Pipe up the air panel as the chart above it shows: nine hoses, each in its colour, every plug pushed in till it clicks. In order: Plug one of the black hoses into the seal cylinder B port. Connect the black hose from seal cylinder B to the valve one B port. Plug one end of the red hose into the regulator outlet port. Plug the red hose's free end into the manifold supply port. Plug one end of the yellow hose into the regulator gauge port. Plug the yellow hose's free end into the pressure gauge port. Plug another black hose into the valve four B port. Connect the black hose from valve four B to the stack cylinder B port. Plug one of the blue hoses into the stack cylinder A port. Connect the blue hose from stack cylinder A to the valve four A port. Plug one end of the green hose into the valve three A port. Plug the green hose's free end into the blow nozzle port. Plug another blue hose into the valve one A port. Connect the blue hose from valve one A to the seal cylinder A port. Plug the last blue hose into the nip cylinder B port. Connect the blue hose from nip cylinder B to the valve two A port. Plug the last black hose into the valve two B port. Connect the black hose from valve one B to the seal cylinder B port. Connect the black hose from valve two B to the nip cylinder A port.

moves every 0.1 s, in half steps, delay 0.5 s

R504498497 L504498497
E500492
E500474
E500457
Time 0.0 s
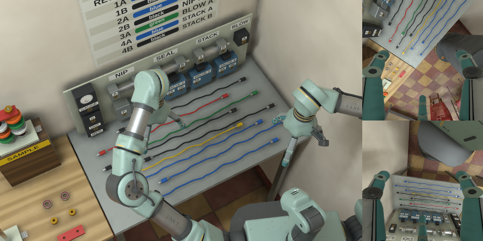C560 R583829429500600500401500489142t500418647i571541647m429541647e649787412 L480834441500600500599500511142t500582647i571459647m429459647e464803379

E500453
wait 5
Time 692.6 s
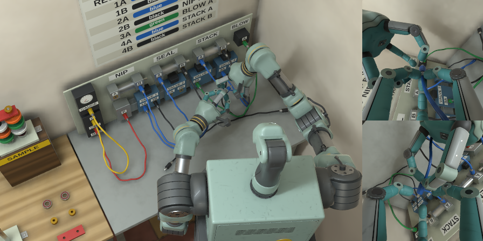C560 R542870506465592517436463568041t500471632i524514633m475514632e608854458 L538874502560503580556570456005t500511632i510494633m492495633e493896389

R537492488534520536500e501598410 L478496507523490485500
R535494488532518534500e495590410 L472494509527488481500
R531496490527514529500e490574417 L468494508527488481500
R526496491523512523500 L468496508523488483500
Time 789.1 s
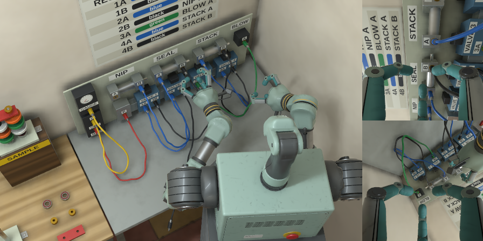C560 R570874503455558568438425523042t500471633i525515632m475514633e608892417 L511878523465497594548585521042t500529633i525485632m475486632e495892410

L529500449505548478500
L527500449505548478500
L527502449505548478500
L523502449501546478500
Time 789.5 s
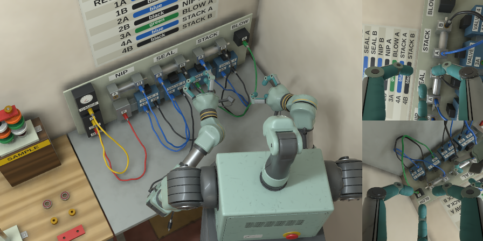C560 R570874503455558568438425523042t500471633i525515632m475514633e608892417 L517870517489490599558580515042t500529633i525485632m475486632e481892405

L515504449495544476500
L505506448489542475500
L495508448483542475500
L487508447479540475500
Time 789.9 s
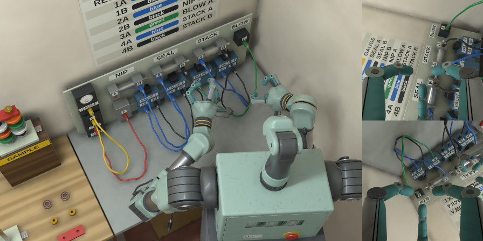C560 R570874503455558568438425523042t500471633i525515632m475514633e608892417 L523870509514486598570572501042t500529633i525485632m475486632e468889400

L483508447475540475500
L483508447475538475500
L487510447475540477500
L491512447477540481500
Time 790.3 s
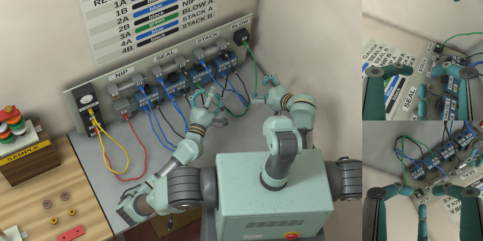C560 R570874503455558568438425523042t500471633i525515632m475514633e608892417 L526871501535483592576562482042t500529633i525485632m475486632e459885394

L499516448481544489500
L507518448486546497500
L515520451492548504500e484488503
L517520451494548506500
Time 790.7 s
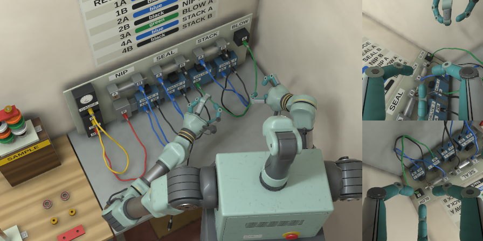C560 R570874503455558568438425523042t500471633i525515632m475514633e608892417 L524873493553488584577548458042t500529633i525485632m475486632e449880388

L516516461496540506500
L512512469498530504500
L509506480500518502500
L507502488500510502500
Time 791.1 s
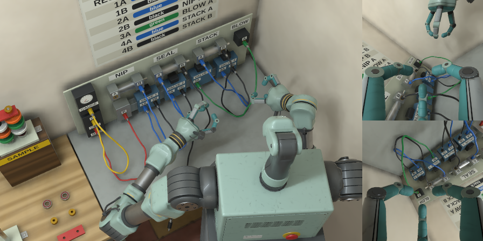C560 R570874503455558568438425523042t500471633i525515632m475514633e608892417 L523876484570492571568535436042t500529633i525485632m475486632e448880381

hold
hold
L502498498
hold
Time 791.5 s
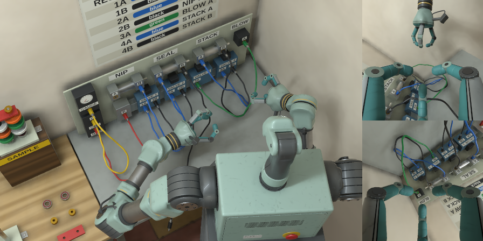C560 R570874503455558568438425523042t500471633i525515632m475514633e608892418 L526879477585496553551534421042t500529633i525485632m475486632e445878383

B498503503
B493510510
B486521521
B478532533
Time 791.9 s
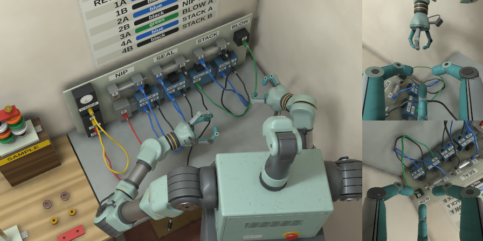C560 R570874503455558568438425523042t500471633i525515632m475514633e608892418 L527880476587497549547535419042t500529633i525485632m475486632e444877384

B471542544
B465550552
B462555557
B460556559
B460555559
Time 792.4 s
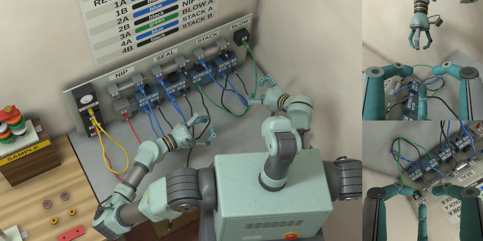C560 R565874501452558566438424521042t500471633i525515632m475514633e603892416 L522880473586498551549535420042t500529633i525485632m475486632e441877378

B462553555
B466548550
B472540542
B479530532
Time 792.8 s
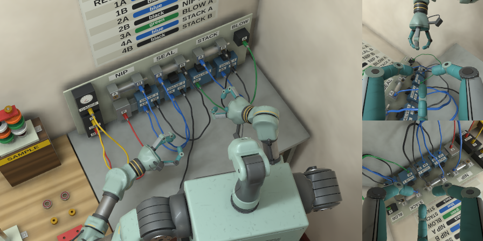C560 R528874486444558560435425512042t500471633i525515632m475514633e579892407 L489880452578497562559535427042t500529633i525485632m475486632e423877348

B487519520
B495508509
hold
hold
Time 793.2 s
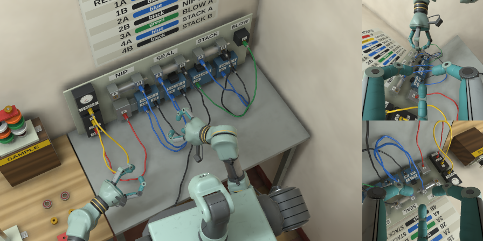C560 R491873463436558551434425502042t500471633i525515632m475514633e554892394 L458879424568497574570535437042t500529633i525485632m475486632e409877311

hold
hold
hold
hold
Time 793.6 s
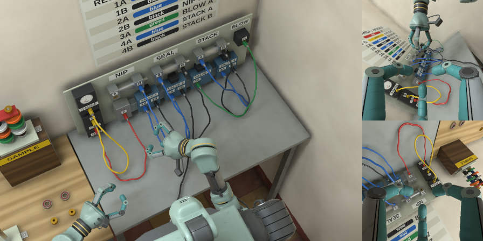C560 R476873451433558546434425498042t500471633i525515632m475514633e544892388 L446880410562497578574535442042t500529633i525485632m475486632e404877296

hold
hold
hold
hold
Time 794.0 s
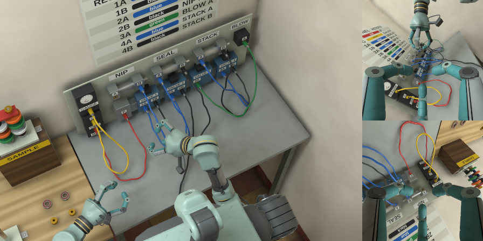C560 R477874453433558546434425498042t500471633i525515632m475514633e544892388 L447880412562497578574535442042t500529633i525485632m475486632e405877296

hold
hold
R513494501498500504500 L505500498498502504500
R527492508496500509500 L511506501498504508500
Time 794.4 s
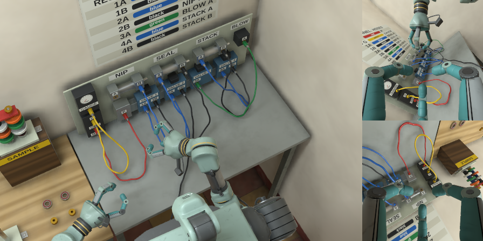C560 R477874452433558546434425498042t500471633i525515632m475514633e544892387 L446880411563497578574535442042t500529633i525485632m475486632e405877295

R551488519492500516500 L519512502495506515500
R570482526489500524500 L527518504494510522500
R591478533485502533500e579500515 L534524503490514531500
R602474536480502539500e585500511 L540532503488516536500
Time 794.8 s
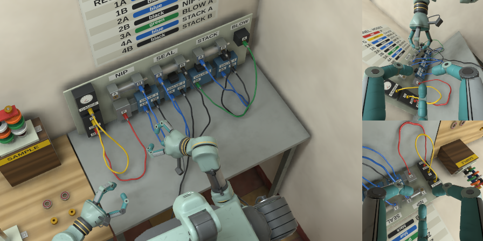C560 R477874453433558546434425498042t500471633i525515632m475514633e544892387 L447880411563497578574535442042t500529633i525485632m475486632e405877295

R604474537477502545500e582498503 L545536503487518542500
R599476533476500546500e576498498 L547540502486520544500
R587478527478500547500 L549540503485520546500
R575482519478502547500 L549542503484520545500
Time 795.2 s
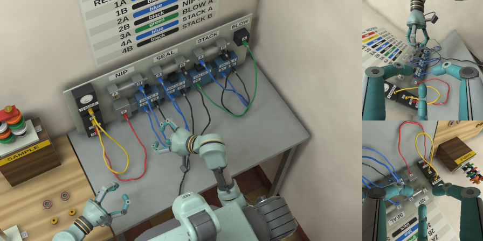C560 R481873454430555545438422500042t500471633i525515632m475514633e550892389 L448881412564501577571537440042t500529633i525485632m475486632e402875297

R562486513478502547500 L552542506482516544500
R555488510477502549500e516506474 L553544509480510544500
R551490508478502547500e507508475 L555546514474502541500
R549492507477502545500e502506477 L558548518473494538500
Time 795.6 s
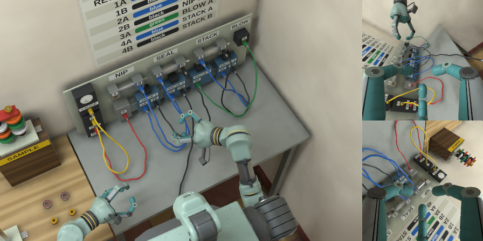C560 R498868460418542539459410511042t500471633i525515632m475514633e563892390 L456888412569522569554547431042t500529633i525485632m475486632e393868305

R543492507479502541500 L560550523470486537500
R537492506482502534500 L563550525467480533500
R527494504487500527500 L564550528465478532500
R520494500492500518500 L564550528465478532500
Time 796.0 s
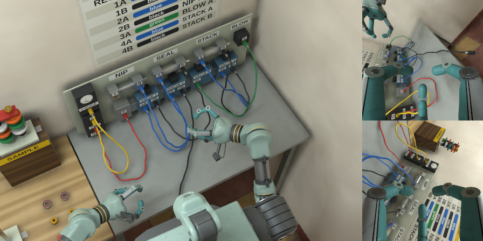C560 R508866463410524535483404523042t500471633i525515632m475514633e571893386 L464896413568544559535551421042t500529633i525485632m475486632e390865317

R512496499495500511500 L563548525465482532500
L560544523465486532500
L555542523463494532500
L553538523462502531500
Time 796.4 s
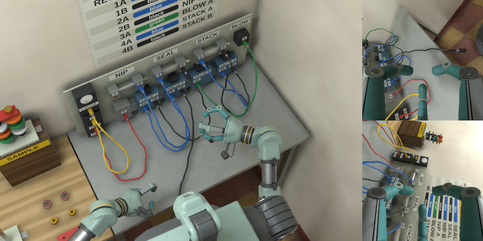C560 R516864465406507535506407535042t500471633i525515632m475514633e571894383 L473905416554566553529544415042t500529633i525485632m475486632e399872329

L549534523462508529500
L545530521463512527500
L538524518467512524500
L531520514471512520500
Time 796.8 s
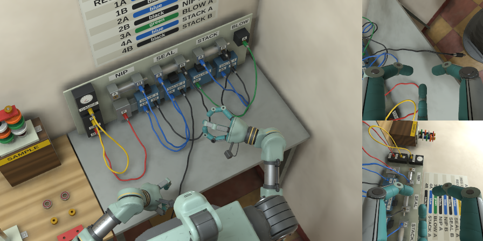C560 R518864465406500535514409539042t500471633i525515632m475514633e572894381 L483914420536583543531533411042t500529633i525485632m475486632e413877346

L524514509478508514500
L515510505484506510500
L508504502
L503500499495502502500
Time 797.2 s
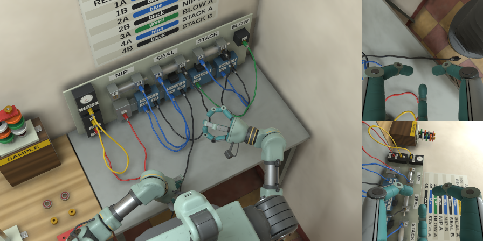C560 R518864465406500535514409539042t500471633i525515632m475514633e572894381 L491921424522595524525518405042t500529633i525485632m475486632e426874363

L501498498
hold
hold
hold
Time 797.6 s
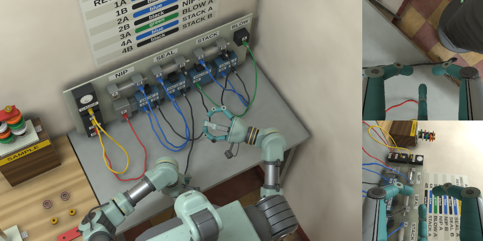C560 R518864465406500535514409539042t500471633i525515632m475514633e572894381 L495924426513599509518506402042t500529633i525485632m475486632e435870373

L499508497502502501500
L499522497
L500544496501504503500
L500558496500504504500
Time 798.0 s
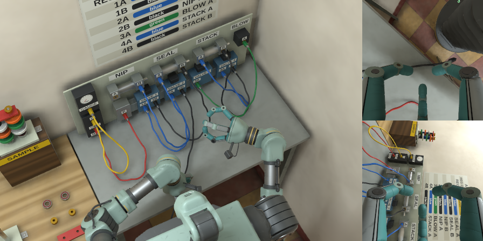C560 R518864465406500535514409539042t500471633i525515632m475514633e572894381 L496924426512599506517504402042t500529633i525485632m475486632e436870375

L500562496500506504500
L499556497
L499540497
L499524497
L499512497
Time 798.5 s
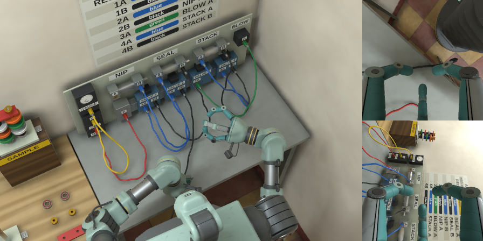C560 R518864465406500535514409539042t500471633i525515632m475514633e572894381 L496927426512599507516504401042t500529633i525485632m475486632e437871374

R499496497
hold
Lt500495500i497502500m504502500
Lt500488500i490506500m510506500
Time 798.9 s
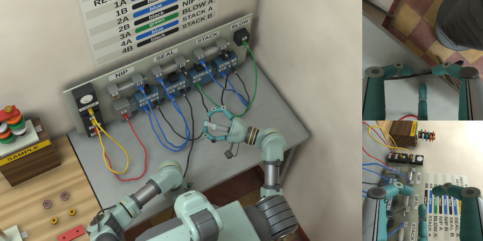C560 R518864465406500535514409539042t500471633i525515632m475514633e572894381 L496937426510599506514504401042t500529633i525485632m475486632e441873372

Lt500488500i490506500m510506500
Lt500490500i490506500m510506500
Lt500492500i491505500m509505500
Lt500493500i496503500m505502500
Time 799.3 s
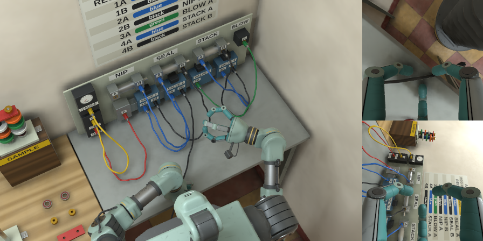C560 R518864465406500535514409539042t500471633i525515632m475514633e572894381 L496939426510599506514505401042t500529633i525485632m475486632e441874371

Lt500498500i495503500m504502500
Lt500500499i498501499m502502499
Lt500497497i493503496m506505496
Lt500494495i491505493m510506493
